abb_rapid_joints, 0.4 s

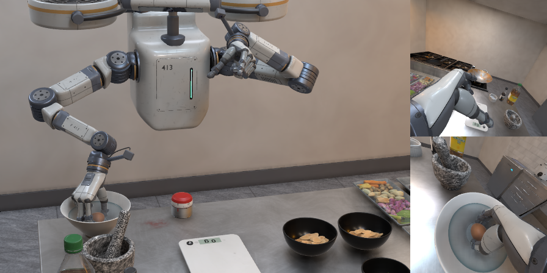R joints 53 66 -72 107 32 -70 103, 484 -308 885, 16 15 -98, 68 -73 0, 36, tips 15 19 124, 24 71 125, 6 71 125, -10 42 56, -22 42 51. L joints 83 46 -44 136 46 -90 115, 444 59 1278, 54 -68 -50, -84 -47 -27, 72, tips 15 12 123, 16 -105 124, 6 -44 75, -10 -40 66, -21 -39 60. Torso joints 600. Camera 2153 -455 1815, -89 24 -38, 25 97 2
T_ROB_R: MoveAbsJ [52.9,65.5,-72.2,107.0,31.5,-70.0,103.2], vmax, fine, tool0;
T_ROB_R: g_MoveTo 36.3;
T_ROB_R: Set_thumb [15.3,19.3,124.2];
T_ROB_R: Set_index [24.0,70.6,125.3];
T_ROB_R: Set_middle [5.8,70.6,124.8];
T_ROB_R: Set_ring [-10.3,41.9,56.1];
T_ROB_R: Set_little [-21.8,41.6,51.1];
T_ROB_L: MoveAbsJ [83.3,45.8,-43.6,136.0,45.6,-89.6,115.4], vmax, fine, tool0;
T_ROB_L: g_MoveTo 72.0;
T_ROB_L: Set_thumb [15.1,12.3,123.0];
T_ROB_L: Set_index [15.5,-105.5,123.8];
T_ROB_L: Set_middle [5.7,-43.8,74.6];
T_ROB_L: Set_ring [-9.9,-40.1,66.1];
T_ROB_L: Set_little [-21.4,-38.8,59.9];
Set_torso [600.3];

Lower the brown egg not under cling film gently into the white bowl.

T_ROB_R: MoveAbsJ [53.1,65.8,-72.0,107.2,31.9,-70.1,103.0], vmax, fine, tool0;
T_ROB_R: g_MoveTo 45.4;
T_ROB_R: Set_thumb [15.3,14.8,124.2];
T_ROB_R: Set_index [24.0,79.4,125.3];
T_ROB_R: Set_middle [6.3,79.4,125.1];
T_ROB_R: Set_ring [-10.3,41.1,62.1];
T_ROB_R: Set_little [-20.9,39.1,56.7];
T_ROB_L: MoveAbsJ [83.2,45.7,-43.7,136.0,45.4,-89.5,115.4], vmax, fine, tool0;
T_ROB_L: g_MoveTo 53.5;
T_ROB_L: Set_thumb [15.2,0.1,124.2];
T_ROB_L: Set_index [15.5,-93.2,125.1];
T_ROB_L: Set_middle [6.0,-43.6,75.2];
T_ROB_L: Set_ring [-10.0,-40.1,66.3];
T_ROB_L: Set_little [-21.2,-38.9,59.8];
